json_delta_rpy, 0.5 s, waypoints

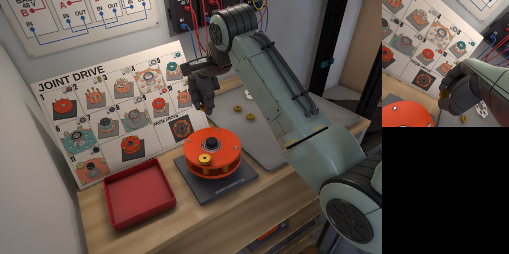R 642 3 137, -1 0 -100, 99 -10 -1, 18, tips 18 38 148, 31 74 150, 8 76 150, -13 51 68. Base. Camera 155 265 504, 72 -31 -62, -48 -87 -11

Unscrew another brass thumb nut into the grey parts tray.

{"arm": {"position": {"x": 58.5, "y": -85.7, "z": -54.7}, "rotation": {"roll": -0.2, "pitch": -0.4, "yaw": -0.1}, "grip": 0.03, "thumb": {"thumb_x": 2.6, "thumb_y": 15.6, "thumb_z": -4.6}, "index": {"index_x": -2.0, "index_y": -8.4, "index_z": -2.5}, "middle": {"middle_x": -0.6, "middle_y": -8.5, "middle_z": -3.0}, "ring": {"ring_x": 0.0, "ring_y": -0.8, "ring_z": 0.5}}}
